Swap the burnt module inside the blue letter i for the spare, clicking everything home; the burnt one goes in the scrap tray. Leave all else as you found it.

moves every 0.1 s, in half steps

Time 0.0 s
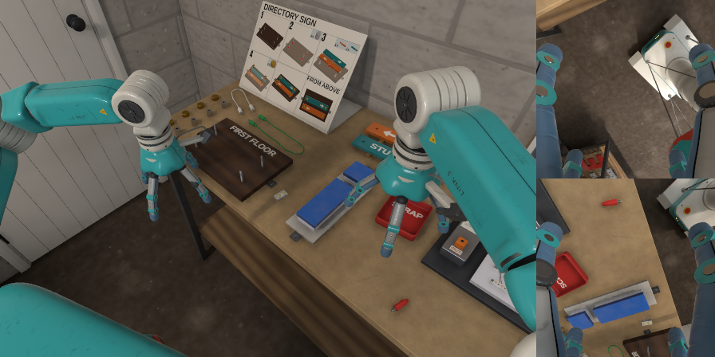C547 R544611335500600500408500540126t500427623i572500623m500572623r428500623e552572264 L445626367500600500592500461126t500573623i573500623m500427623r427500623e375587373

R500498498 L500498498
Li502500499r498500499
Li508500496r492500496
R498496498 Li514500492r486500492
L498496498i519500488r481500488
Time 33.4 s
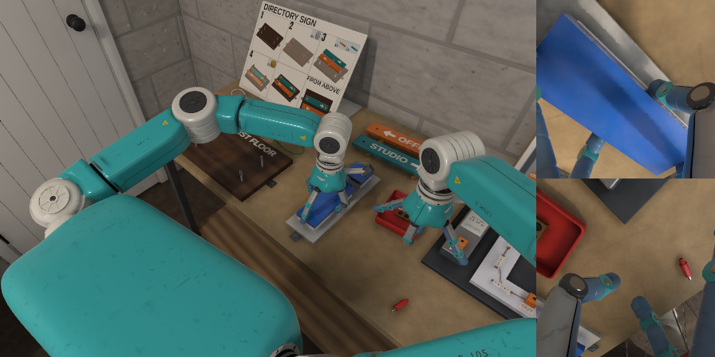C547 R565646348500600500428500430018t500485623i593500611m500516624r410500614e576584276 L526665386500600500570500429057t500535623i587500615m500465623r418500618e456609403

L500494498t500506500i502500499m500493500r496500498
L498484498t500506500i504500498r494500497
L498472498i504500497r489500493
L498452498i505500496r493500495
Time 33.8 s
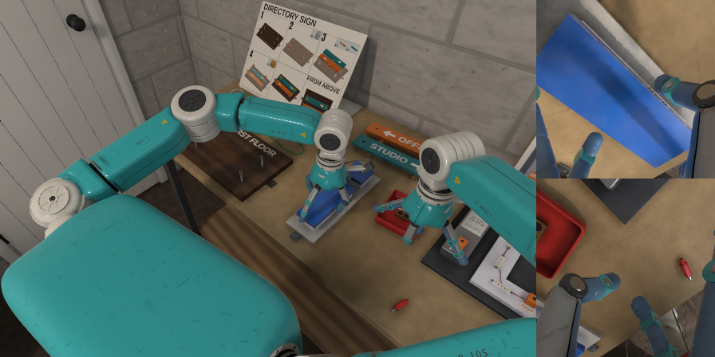C547 R565646348500600500428500430018t500485623i593500611m500516624r410500614e576584277 L526662386500600500570500429069t500541623i590500613m500459623r411500614e455608402

L500432500r493500495
L498416502i505500497
L492408506r497500498
L479422523r499500499
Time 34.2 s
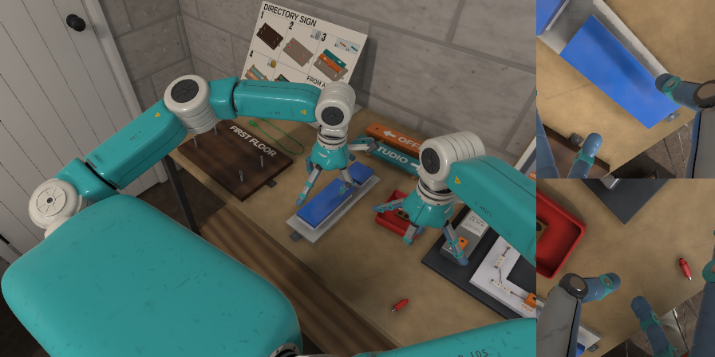C547 R565646348500600500428500430018t500485623i593500611m500516624r410500614e576584277 L525645387500600500570500429070t500542623i596500609m500459623r404500609e455599400

L465444537
L458468545
L461488543r498500498
L469498533r498500498
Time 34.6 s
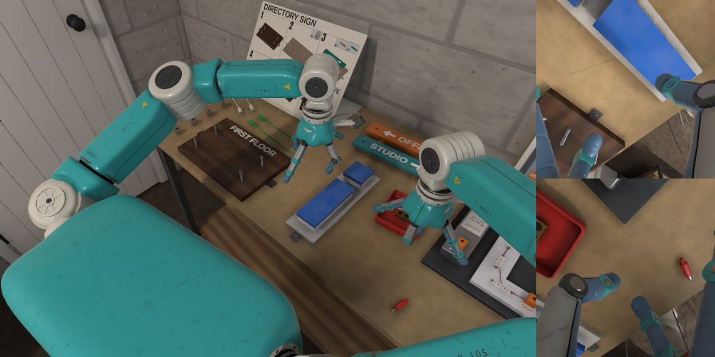C547 R565646348500600500428500430018t500485623i593500611m500516624r410500614e576584277 L517637396500600500570500429070t500542623i596500608m500459623r405500610e447596407

L475498525
L486498512
hold
L500498498
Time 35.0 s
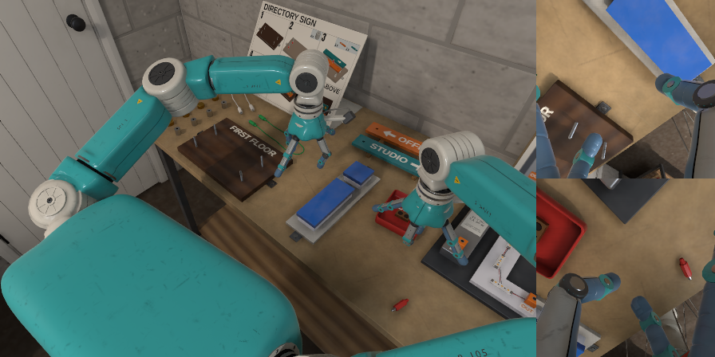C547 R565646348500600500428500430018t500485623i593500611m500516624r410500614e576584277 L514638399500600500570500429070t500542623i596500609m500459623r405500610e444596410

hold
hold
hold
hold
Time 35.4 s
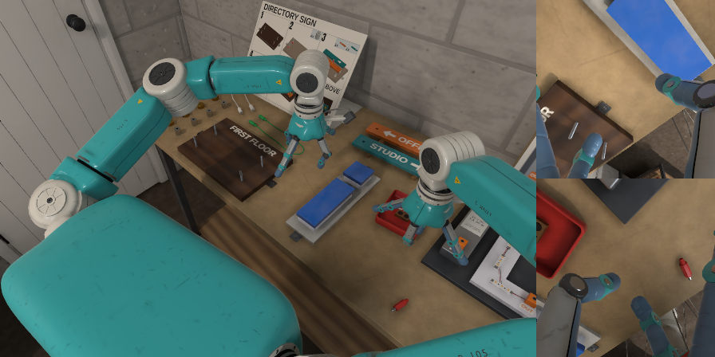C547 R565646348500600500428500430018t500485623i593500611m500516624r410500614e576584277 L514638399500600500570500429070t500542623i596500609m500459623r406500610e444596410

hold
hold
hold
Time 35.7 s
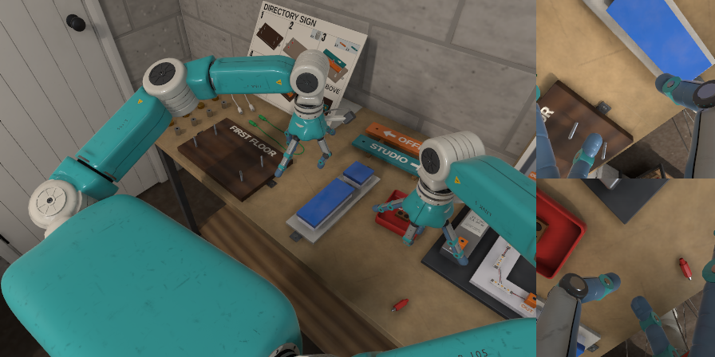C547 R565646348500600500428500430018t500485623i593500611m500516624r410500614e576584277 L514638399500600500570500429070t500542623i596500609m500459623r406500610e444596410

hold
hold
hold
hold
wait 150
done
